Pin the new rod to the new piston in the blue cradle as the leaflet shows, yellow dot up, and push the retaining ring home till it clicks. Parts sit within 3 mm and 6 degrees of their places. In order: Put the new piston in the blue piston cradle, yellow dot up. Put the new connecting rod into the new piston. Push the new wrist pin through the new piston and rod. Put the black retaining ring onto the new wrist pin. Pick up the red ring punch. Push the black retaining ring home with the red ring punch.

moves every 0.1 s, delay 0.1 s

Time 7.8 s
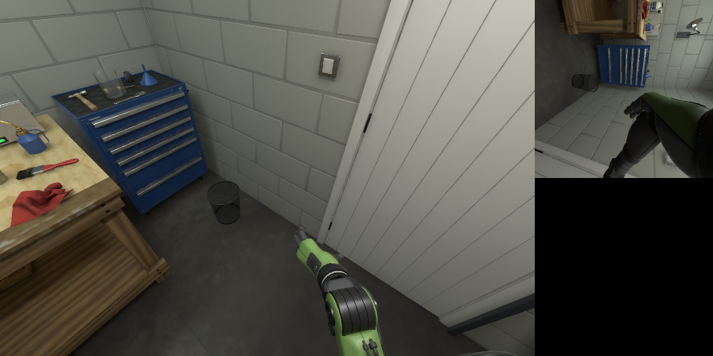C544 R534640324546555569417500556096t515488623i521606624m504606625r487607622e545637213

R500500501 B514500444
B516500439
B517499434
B518499429
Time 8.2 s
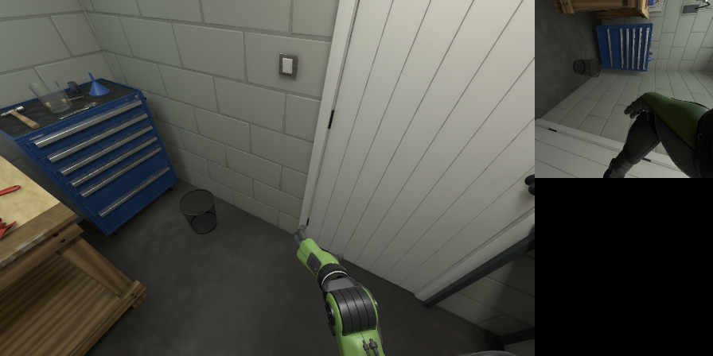C544 R534640324546555569417500556096t515488623i521606624m504606625r487607622e546637213

R501500500 B518499425
B519499422
B521499418
B522499416
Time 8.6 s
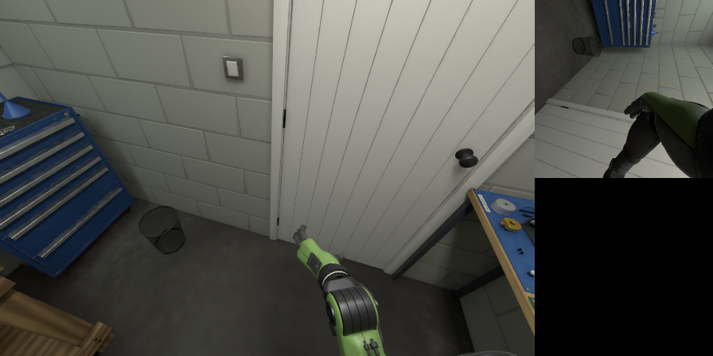C544 R534640324546555569417500556096t515488623i521606624m504606625r487607622e546637213

B522498413
B522498411
B522498410
B522498410
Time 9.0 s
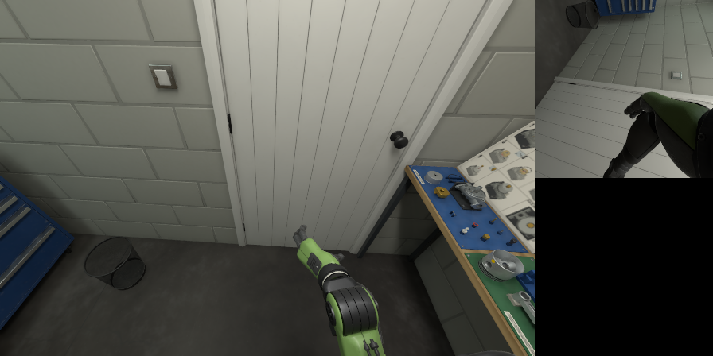C544 R534640324546555569417500556096t515488623i521606624m504606625r487607622e546637213

B523498410
B523498411
B522498412
B522498413
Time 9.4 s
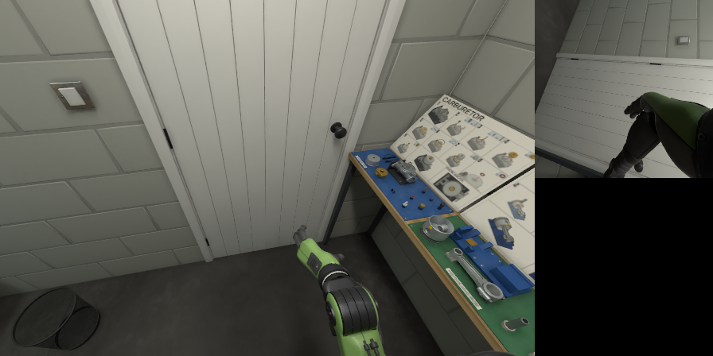C544 R534640324546555569417500556096t515488623i521606624m504606625r487607622e546637213

B522498417
B521498419
B520498422
B519498425
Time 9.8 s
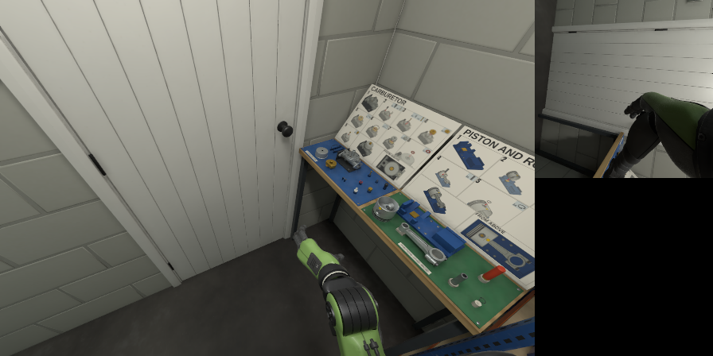C544 R534640324546555569417500556096t515488623i521606624m504606625r487607622e546637213

B518498430
B517498434
B516498439
B515498444
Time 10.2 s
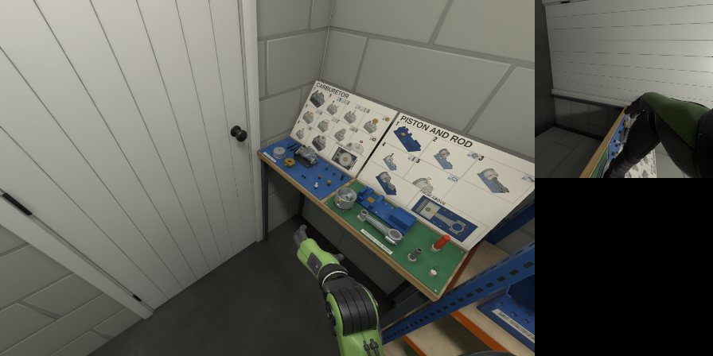C544 R534640324546555569417500556096t515488623i521606624m504606625r487607622e546637213

B514499450
R499500500 B512499455
B510499460
B509499465
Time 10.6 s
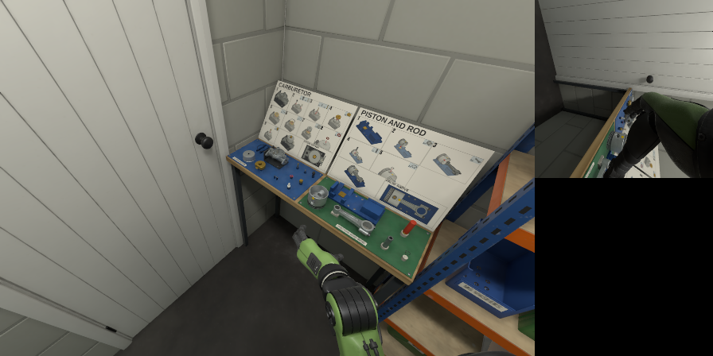C544 R534640324546555569417500556096t515488623i521606624m504606625r487607622e546637212

B508499471
B506499478
B504499484
R499500500 B502499490
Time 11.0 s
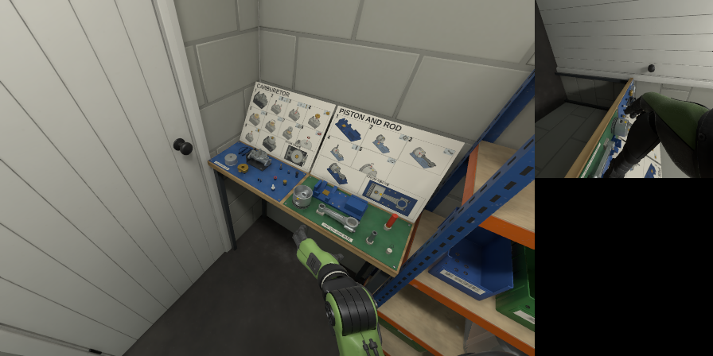C544 R534640324546555569417500556096t515488623i521606624m504606625r487607622e545637212

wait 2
B500500500
hold
Ri501500500r500489501
Ri502500500m501500500r500458494
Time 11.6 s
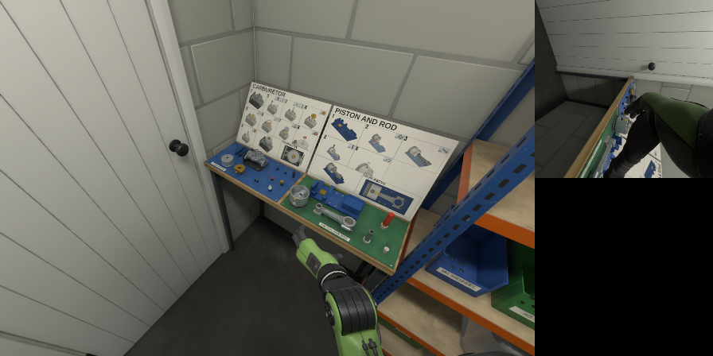C544 R534640324546555569417500556096t515488623i521606624m504606625r487607622e545637212

Ri502500500m502500500r502437467
Rm502500500r503450448
Rr502478458
Rr501496480
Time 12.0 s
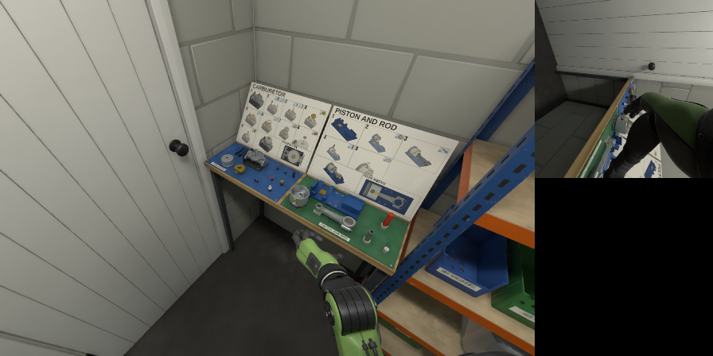C544 R534640324546555569417500556096t515488623i523606624m506606625r489543590e545637212

Rr500499493
Rt500501500i501498501m500499500r500501495
R499501503t500505501i500492501m500495500r500501496
R499502508501500499500i500493501
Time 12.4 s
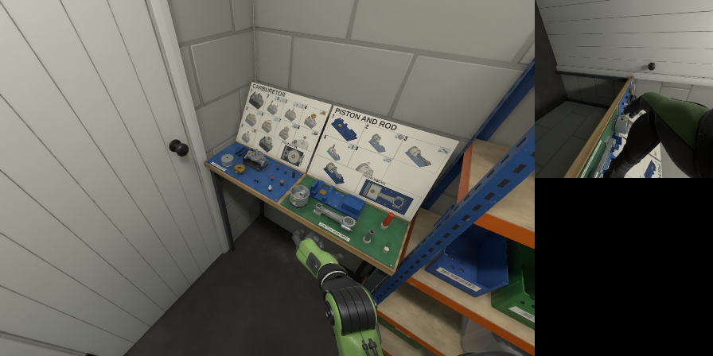C544 R534640324546555569417500556096t515488623i523605624m506606625r490539568e545637212

R499502510t500507501i500495500m500495500
R499501506m500495500
Rt500508501i500497500m500497500r500500499
R500499500501500500500t500501500i501500500m500498500r500500499
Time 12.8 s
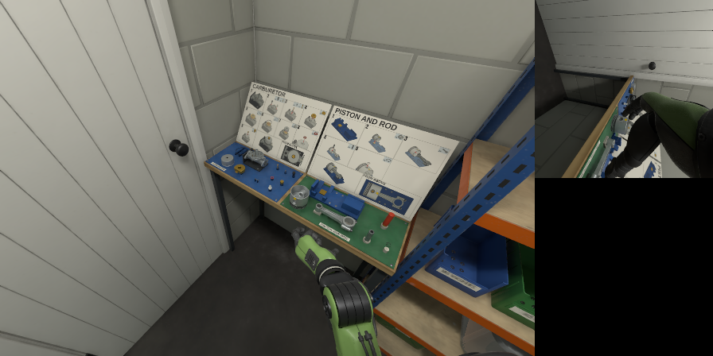C544 R533641327547554570417500555087t515496624i524597625m506600625r490540566e544638215

Rt500499500i500501500r500500501
Rr500500501
hold
R499501503
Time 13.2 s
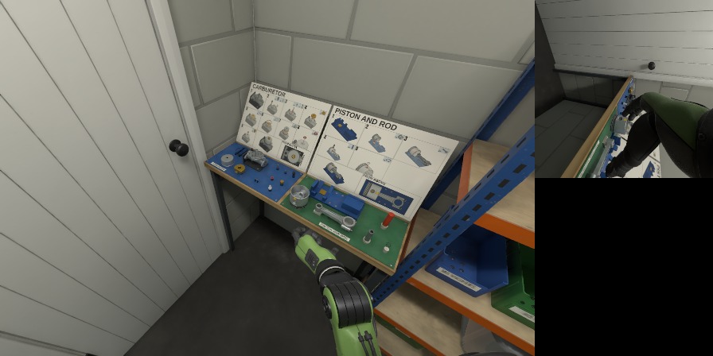C544 R533640327546553571417500555086t515496625i524598625m506598625r490540566e545638215

R499501507501499499500
R500502516502499497500
R500504525503498496500
R500504534504498496500
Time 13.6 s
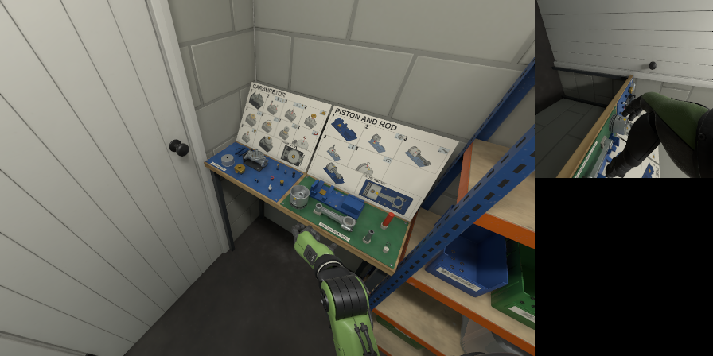C544 R533641332547551572416501554086t515496625i524598625m506598625r490540566e545639218

R500503541505498495500
R498501544505498495500
R495500544505498496500
R491498543505499497500
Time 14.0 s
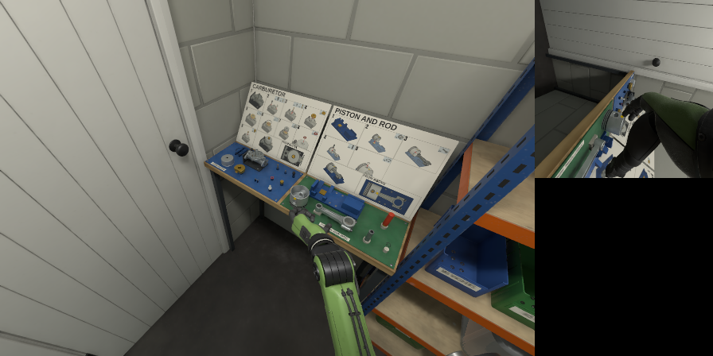C544 R533642350549542577415503552086t515496625i524598625m506598625r490540566e544642233

R488496543505499498500
R486495539505499499500
R486495532504499500500
R488495523503499500500
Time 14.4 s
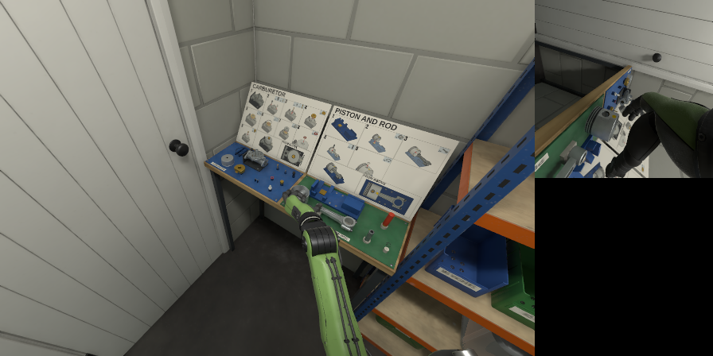C544 R528640368548535580414502551086t515496625i524598625m506598625r490540566e539642248

R491496515502499500500
R495498508
hold
R499500500
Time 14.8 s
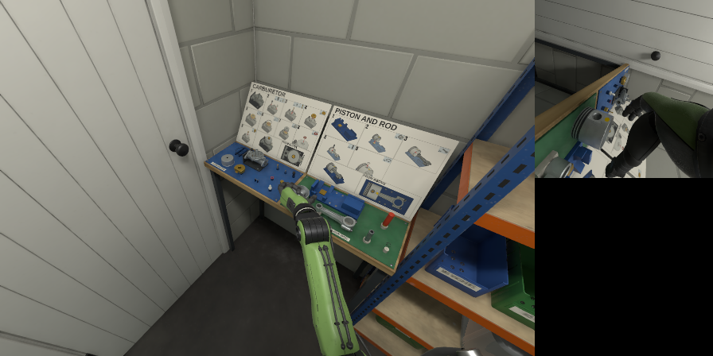C544 R526639374547533581413500550086t515496625i524598625m506598625r490540566e536641255

hold
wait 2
R499504503501500500500t500501500i500499500m500499500
R498509506t500506501i500497501m500497500r500500499
R499516508t500503500i500497500
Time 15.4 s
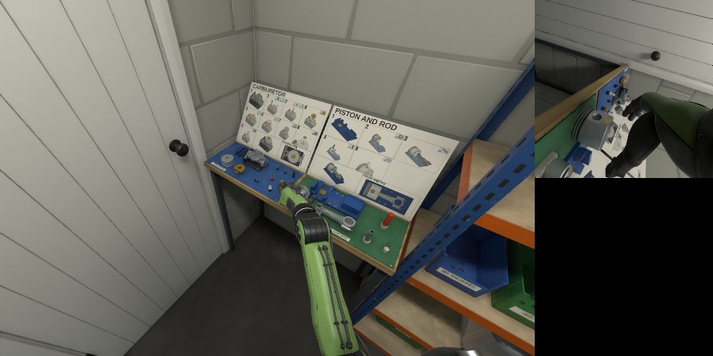C544 R525639374547533582413500550086t515496625i524597625m506598625r490540566e535641255

R500521510t500507501i500496500m500496500
R502524510t501516501i500492501m500492500r500500497
R503523508t500502499i500496500m500496500r500500501
R503519506500500499500m500495500r500500501
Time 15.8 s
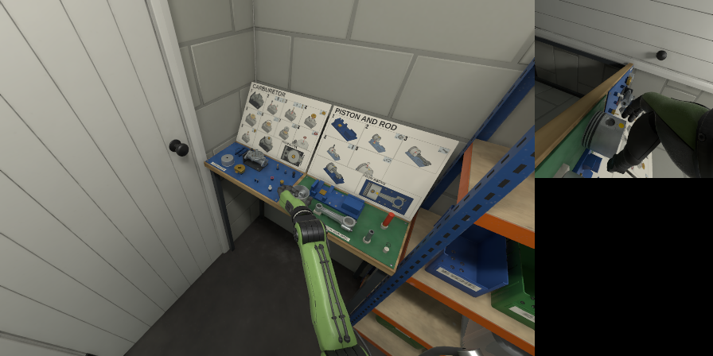C544 R526648378547533582414500550071t515506626i524592626m506592625r490540565e536640257

R502513504t500497499i500502499
R501506502500500500500t501515500i500495500m500490499r500500498
Rt502531497i499487500m500484497r500500497
Rt502534495i499484500m500483497r500500497
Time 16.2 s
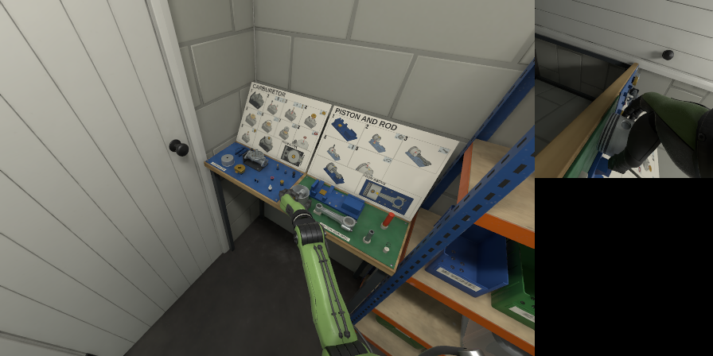C544 R527654380548532582414500551067t515507625i524590626m506588625r490540565e537640258

Rt502535494i499483499m500478496r500500497
Rt502536492i499481498m500477495r500500497
hold
Rt502537492i499483499m500478496r500501497
hold
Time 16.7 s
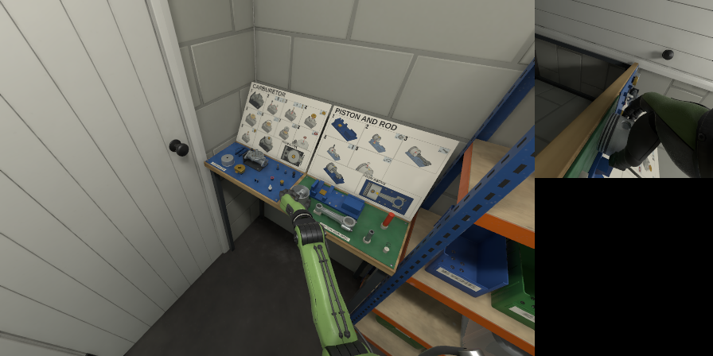C544 R527653380548532582414500551063t515508625i524586626m506586625r490540560e537640258

hold
Rr500501498
hold
R500497500
R500492500r500501499
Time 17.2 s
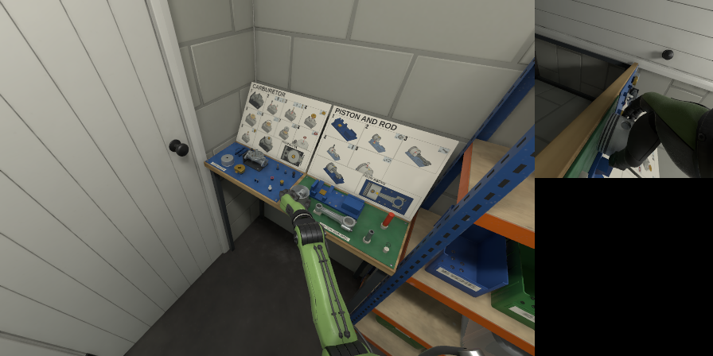C544 R526653380548532582414500551063t515508625i524586626m506586625r490542557e537640258

R501484501500500501500
R501479501500501503500
R503479501499502507500
R505481501498504511500
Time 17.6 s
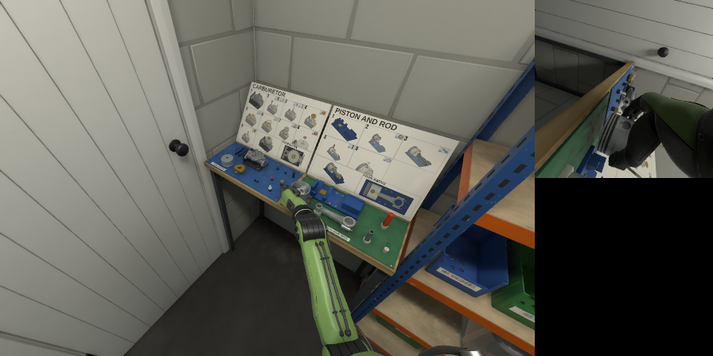C544 R527647380548535581414498552063t516509625i524586626m507587625r490543556e537640259

R508485503497506516500
R509489503496508520500
R510492503495509522500
R511493504494510523500
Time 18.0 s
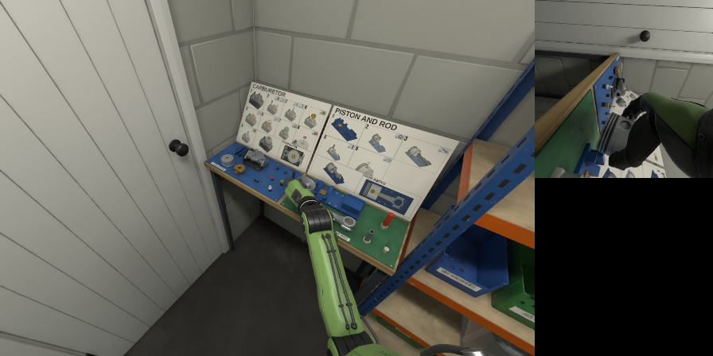C544 R530642381544551574423480560063t516508625i524586626m507586625r490543556e540639262

R511494504494511522500
R511494503494511522500
R511494504493512522500
R510494504493512521500
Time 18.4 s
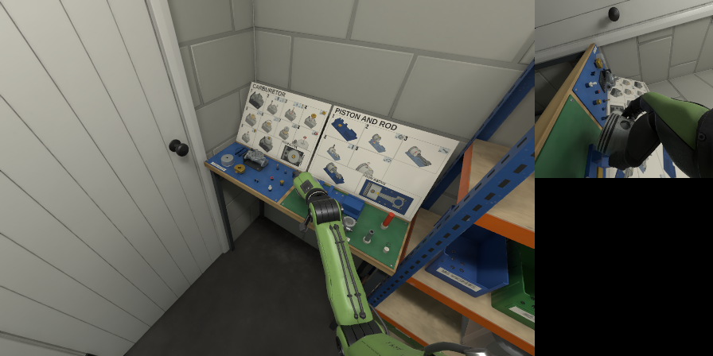C544 R534641382535571562443463574063t516508625i524586626m507586625r490543556e545638267

R510494504493513520500
R511495503493514520500
R511495503493514520500
R511495503493515519500
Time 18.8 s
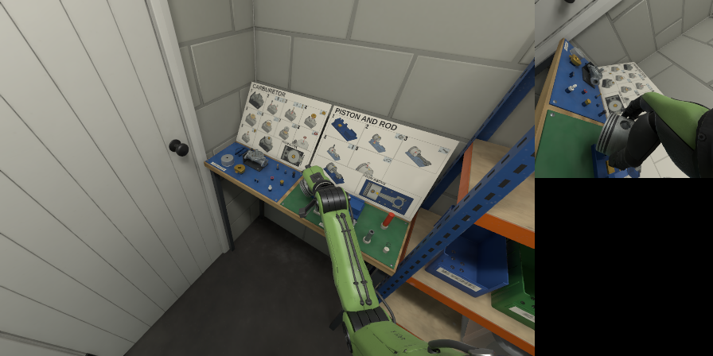C544 R538639384521585548472459587063t516508625i524586626m507586625r490543556e549635273

R511494504493516519500
R511494504493516518500
R511495503494517518500
R511496502495517518500
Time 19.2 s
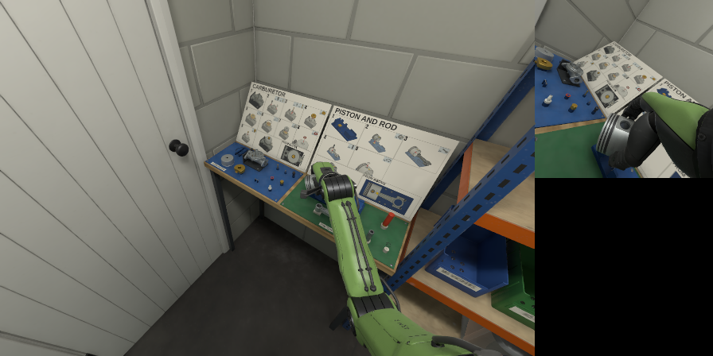C544 R542638385506594535504465594063t516508625i524586626m507586625r490543556e552632279

R511495503495518517500
R511495503495518517500
R511495503496519516500
R512497503497518515500
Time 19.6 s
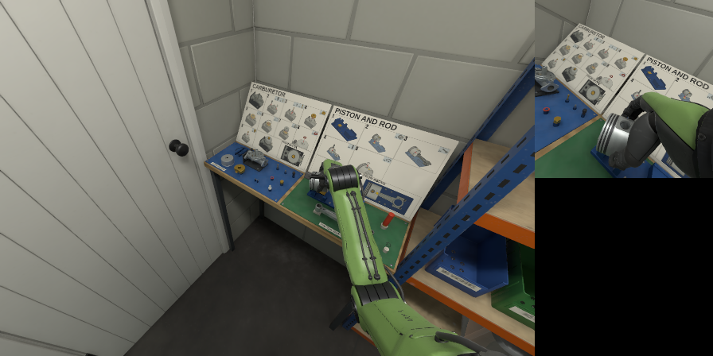C544 R546637386489595528537477590063t515508625i524586626m507586625r490543556e555628283

R513500505498516512500
R513504506498513509500t503537492m499479495
R512505508499508505500
R511507508500504502500
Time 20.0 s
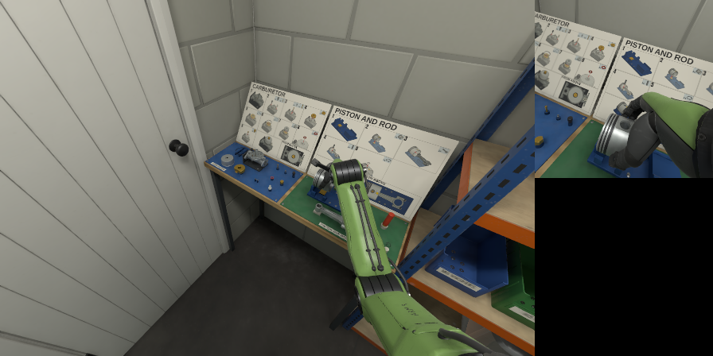C544 R551637388479594529558488580063t515508625i524586626m506586625r490543556e557626287

R508506506501502500500
R506504503
hold
hold
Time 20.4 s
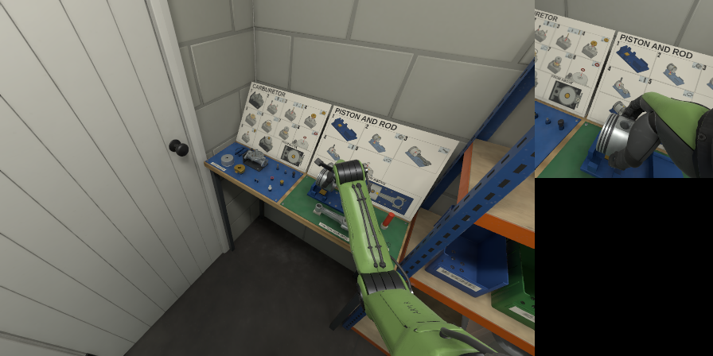C544 R554640391480593530560488579063t516508625i524586626m506586625r490543556e558625288

hold
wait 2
R499503500
R499508500
R499513500501499500500
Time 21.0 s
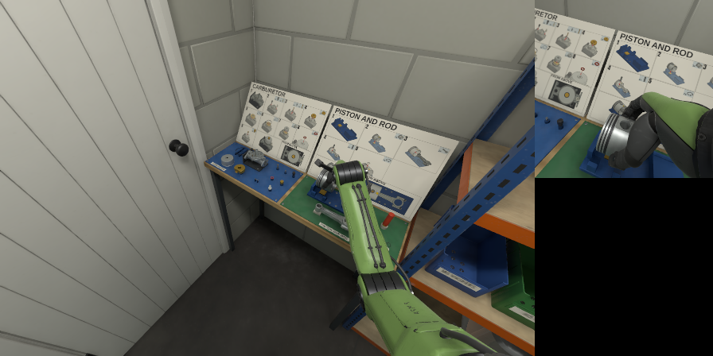C544 R555641391480593530560488579063t516508625i524586626m506586625r490543556e559625287

R499515499
R499514499
R499510500500500501500
R499508500
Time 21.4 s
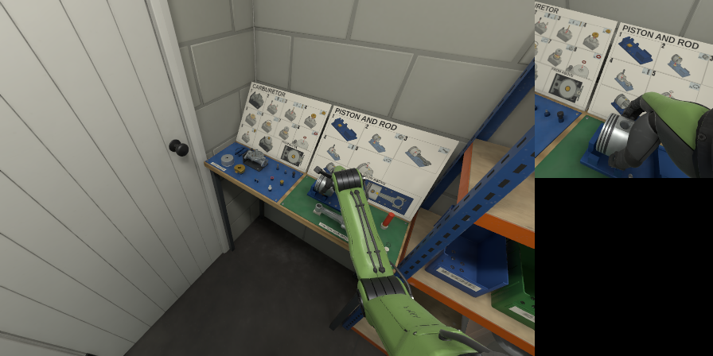C544 R554647391479593530559488580063t516508625i524586626m506586625r490543556e558626285

R498507500
R497505501500499501500
R496506503
R496506503
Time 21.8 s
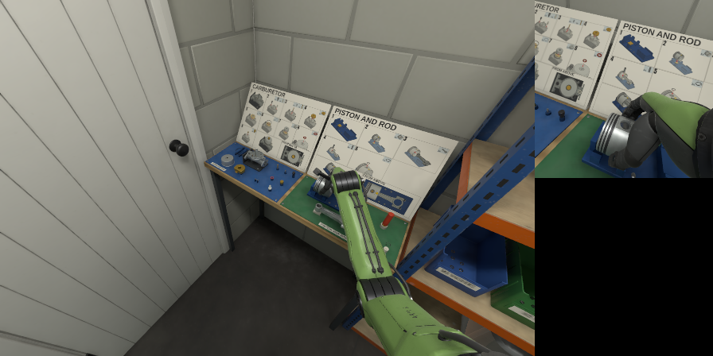C544 R554649392478593531559488580063t516508625i524586626m506586625r490543556e558627286

R496505503
hold
hold
R500500501500500500500
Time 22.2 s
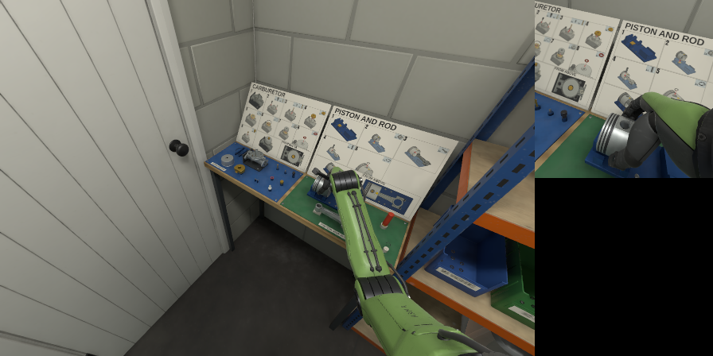C544 R553649392477592531559488580063t516508625i524586626m506586625r490543556e557626286

hold
hold
hold
R500499500
hold
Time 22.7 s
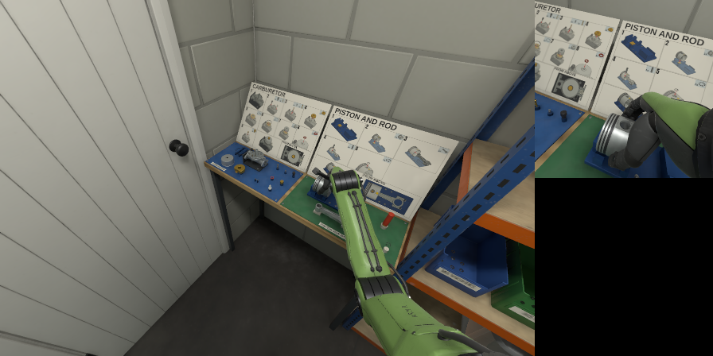C544 R553649392478592531559488580063t516508625i524586626m506586625r490543556e557626286

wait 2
Rt501536494i499484499m500481497
R499500500t500518499i499493500m500491499
Rt500499500i500501500m500500501
Rt500499500i500502500m500501500
Rt501498500i500503500m500503500
Rt501497499i500504500m500504499
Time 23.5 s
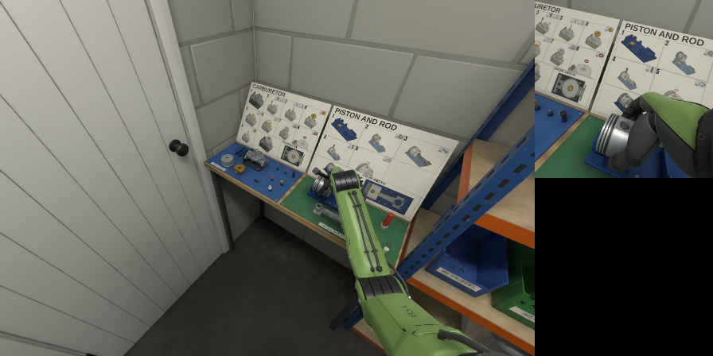C544 R553649392478592531559488580067t516506625i524588626m506587626r490543556e557626286

Rt500491499i500508500m500508500r500499503
Rt499493500i500505500m500505500r500498506
Rt499497500i500501499m500502500r500497507
R500500500i500499500r500499505
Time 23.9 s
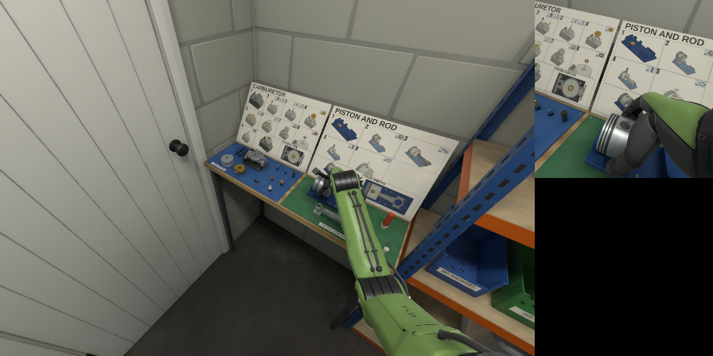C544 R553649392477592531559488580081t516498624i524595626m506594625r490542559e557626286

Rt500500501i500501500m500501500r500500504
R501499499t500498500i500503500m500502500
R502497498t500501500i500500499m500499500r500500502
R506490494499501499500t500511500i500491500m500490500
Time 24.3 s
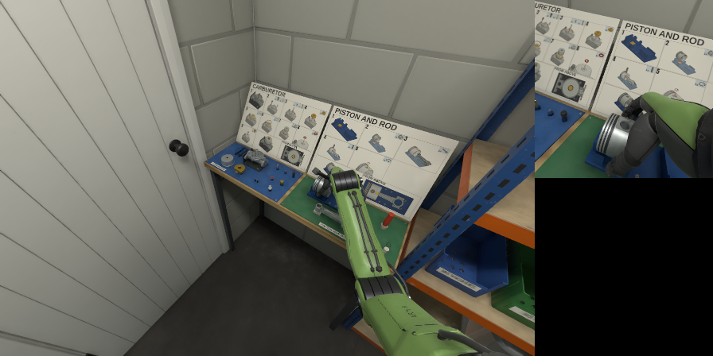C544 R553649392478592531559488580082t515498625i524595626m506595625r490540565e557627286

R511481489500502498500t500506500i500497500m500498500
R515478482500503497500t500511501i500494501m500495500r500500499
R516481475499503496500t500502500i500496500m500496500r500499500
R511489468495503496500t500509500i500489500m500488500r500500501
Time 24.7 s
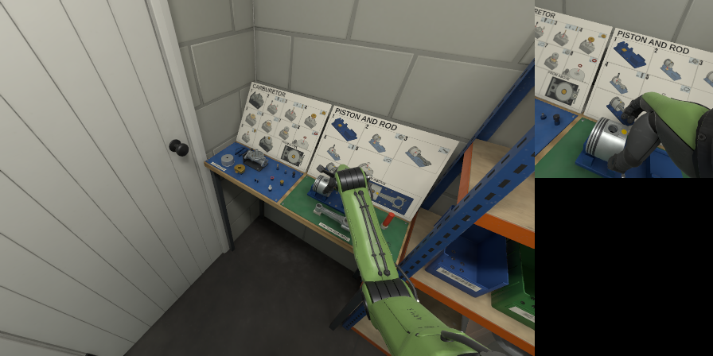C544 R558642387481593531561486578069t515506625i524590626m506590625r490540566e562627283

R503499462491502497500t500508499i500490499m500488500r500500501
R497505460489501497500t500509500i500495500m500495500
R495507460488500497500t500502500i500495500m500496500
R495506466490500498500t500503500
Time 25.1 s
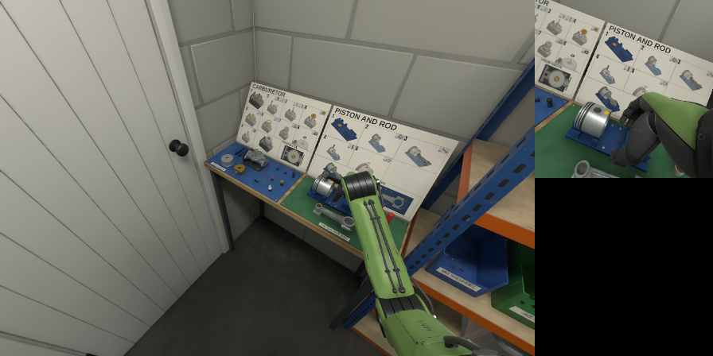C544 R560640371487597522563491577047t515516624i524579625m506578625r490540567e566629276

R496505475492500499500t500506499i500496500m500495499r500500499
R498503486495500499500t500502500i500499500m500499500
R498502495
R499501499499500500500
